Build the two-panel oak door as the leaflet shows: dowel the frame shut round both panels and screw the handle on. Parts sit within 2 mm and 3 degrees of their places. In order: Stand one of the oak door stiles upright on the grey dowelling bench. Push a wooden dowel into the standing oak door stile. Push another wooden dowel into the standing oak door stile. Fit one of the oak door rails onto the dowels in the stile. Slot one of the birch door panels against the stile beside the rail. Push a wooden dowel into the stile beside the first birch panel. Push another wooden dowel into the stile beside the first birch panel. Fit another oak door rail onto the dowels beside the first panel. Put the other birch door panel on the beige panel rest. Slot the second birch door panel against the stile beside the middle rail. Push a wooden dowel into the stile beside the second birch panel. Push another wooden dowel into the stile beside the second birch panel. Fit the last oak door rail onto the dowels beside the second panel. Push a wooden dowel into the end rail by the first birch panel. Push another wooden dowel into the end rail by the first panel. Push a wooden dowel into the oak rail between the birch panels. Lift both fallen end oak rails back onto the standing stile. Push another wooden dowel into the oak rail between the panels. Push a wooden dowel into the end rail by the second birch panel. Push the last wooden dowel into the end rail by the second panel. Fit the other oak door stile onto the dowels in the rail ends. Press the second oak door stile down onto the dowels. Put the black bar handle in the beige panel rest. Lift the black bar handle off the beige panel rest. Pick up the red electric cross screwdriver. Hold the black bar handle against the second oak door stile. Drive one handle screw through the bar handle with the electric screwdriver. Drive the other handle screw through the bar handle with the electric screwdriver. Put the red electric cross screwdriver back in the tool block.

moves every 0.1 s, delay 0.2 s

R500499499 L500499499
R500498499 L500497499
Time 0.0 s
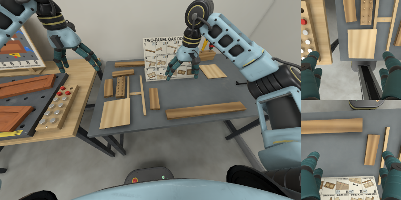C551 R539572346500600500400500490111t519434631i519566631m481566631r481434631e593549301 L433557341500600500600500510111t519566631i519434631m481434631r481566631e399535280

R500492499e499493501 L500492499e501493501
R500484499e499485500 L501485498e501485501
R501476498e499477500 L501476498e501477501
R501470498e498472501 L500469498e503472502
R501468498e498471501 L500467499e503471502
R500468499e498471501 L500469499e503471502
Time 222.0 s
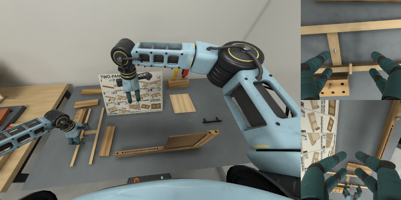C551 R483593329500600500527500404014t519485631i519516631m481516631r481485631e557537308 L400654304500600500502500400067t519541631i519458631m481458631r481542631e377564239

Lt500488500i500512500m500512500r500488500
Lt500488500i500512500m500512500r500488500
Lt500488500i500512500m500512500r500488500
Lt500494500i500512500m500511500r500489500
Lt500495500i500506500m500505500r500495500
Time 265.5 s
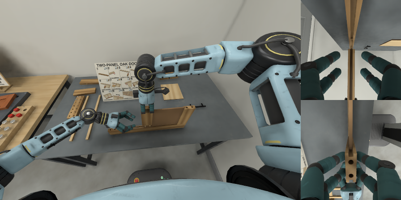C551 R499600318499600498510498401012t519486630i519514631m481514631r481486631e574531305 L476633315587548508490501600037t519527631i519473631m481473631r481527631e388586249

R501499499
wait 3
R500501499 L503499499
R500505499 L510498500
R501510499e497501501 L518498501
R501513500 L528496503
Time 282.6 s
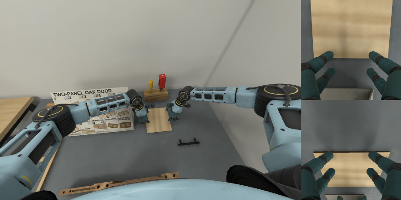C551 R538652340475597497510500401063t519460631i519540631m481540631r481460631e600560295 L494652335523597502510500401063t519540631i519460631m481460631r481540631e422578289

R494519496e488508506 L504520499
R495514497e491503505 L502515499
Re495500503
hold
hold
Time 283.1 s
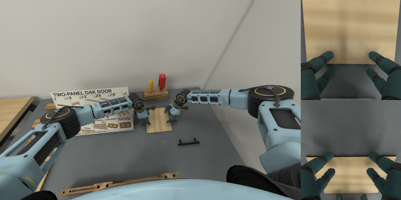C551 R536660339476597497510500401063t519460631i519540631m481540631r481460631e596563297 L496659335524597502510500401063t519540631i519460631m481460631r481540631e426581288

hold
R499502498 L501501499
R497504498501500499500 L503503499500501499500
R495504498 L505503499
R494501498 L506502499
R493500498 L507501499
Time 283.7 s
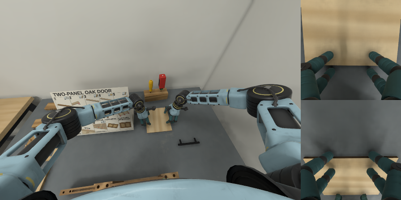C551 R536660339477597498510500401063t519460631i519540631m481540631r481460631e596563298 L496660335524597502510500400063t519540631i519460631m481460631r481540631e427582288

R493500498 L506500499
R493500499 L506500499
hold
Rt499499500
hold
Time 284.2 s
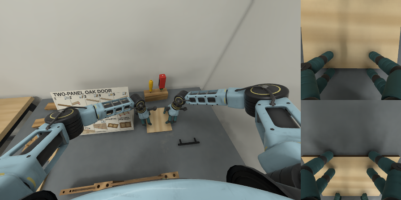C551 R535660339478598498510500401063t519460631i519540631m481540631r481460631e595563299 L498660335523597502510500400063t519540631i519460631m481460631r481540631e428582289

hold
R494498498i500499501 L506498499
R494495498 L506495499
R494489499 L505489499
R494483499500500502500t498499500 L505483499
R493480498 L505479498
R494480498 L505480498r500501501
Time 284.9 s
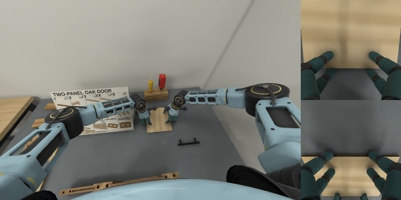C551 R535659338478598498510500401063t519460631i519540631m481540631r481460631e596562298 L498659335523597502509500400063t519540631i519460631m481460631r481540631e427580289

R494485498t498499500 L505485498
hold
hold
Rt498499500 Lr500502500
hold
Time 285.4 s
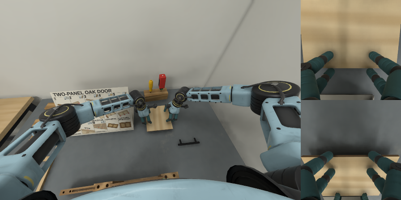C551 R535653339478598498510500401063t519460631i519540632m481540631r481460631e597560298 L498653335523597502510500400063t519540631i519460631m481460631r481540632e426579289

hold
R487480492500502502500i500500499 L499479496500503498500
R481461487500505502500 L492460494500505498500r500502499
R476446482500506502500 L487445492500507498500
R474442481500507501500i500501500 L485442490500508498500
R474441480500507501500 L485442490500508498500
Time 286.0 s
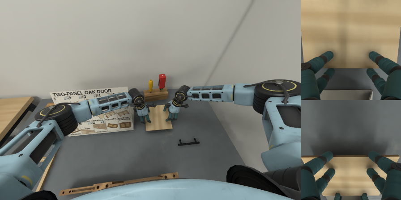C551 R532646336478598499506500400064t518460631i519540631m481540631r481460631e599555296 L495646334523597501507500400063t519540631i519460631m481460631r481540631e420574289

R474441481500507502500 L485442490500508498500
R475441481500507502500e499474499 L485442491500508498500
R475441481499507502500 L486441490499508498500m500499500
R475442481499507502500 L486441490499508499500
R474442481500507502500 L486441490499508499500
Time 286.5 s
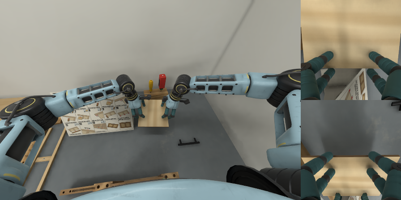C551 R525624330478598501497501400064t518460631i519540631m481540631r481460631e602547295 L488625331523597500497501400063t519540631i519460631m481460631r481540631e411566288

R474442481500507502500i500501501 L486442490499508499500
R475441481500507502500 L486441490499508498500
R475441482500507502500 L486441489499508498500
R476445482500506502500 L487445489499507498500r500501501
R481461487500504502500 L492461491499505498500
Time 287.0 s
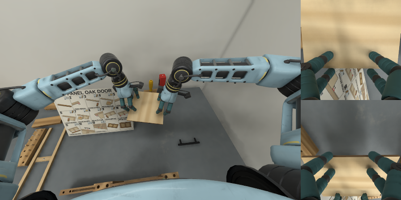C551 R516598322479598504485500401064t518460631i519540631m481540631r481460631e599534295 L479598328523597497485500401063t519540631i519460631m481460631r481540631e404554285

R488478493 L498479494m500499500
hold
R495497500 Lm500498500
hold
Ri500502500 L505499497500501499500r500501500
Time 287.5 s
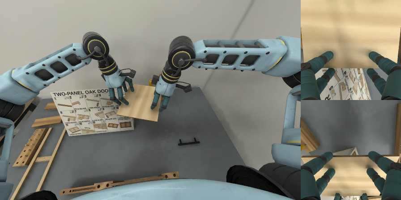C551 R512586318479598505480500402063t518460631i519540632m481540631r481460631e597530295 L475586326523597495480500402063t519540631i519460631m481460631r481540631e402550284

hold
B499502501
Ri500502499 B498507502
B495514505
B492522508
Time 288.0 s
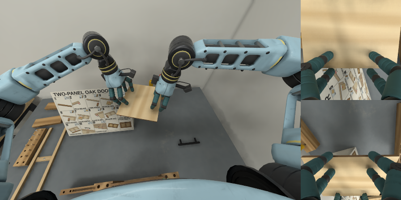C551 R511586318479598504480500402064t518460631i519540631m481540631r481460631e597530295 L475586326522597495480500402063t519540631i519460631m481460631r481540631e402550284

Rt499500501 B489530510
B486537512
Ri500502500 B483543515
B481549517
B480554519
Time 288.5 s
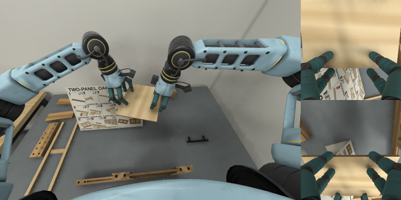C551 R511586318479598505480500402064t519460632i519540631m481540631r481460631e596530295 L474586326522597495480499402063t519540631i519460631m481460631r481540631e402550284

Rt498499499 B478559520
R494499499 Lr500502500 B476562522
B475565523
Ri500501501 B475567523
B474568523
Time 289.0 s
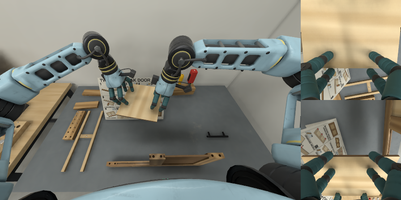C551 R511586318479598504480500402064t519460631i519540631m481540631r481460631e597530294 L475586326522597495480500402063t519540631i519460631m481460631r481540631e402550284

B474568523
B474567523
B475565523
Lm500498501 B476563522
B477559521
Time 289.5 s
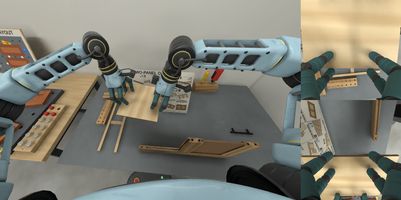C551 R511586318479598504480500402064t519460631i519540631m481540631r481460631e601530296 L475586326523597495480500402063t519540631i519460631m481460631r481540631e407550287

L506499498 B479555519
B481550517
Rt497499501 B484544515
B486538513
Ri500502500 Lm500497500 B488531511
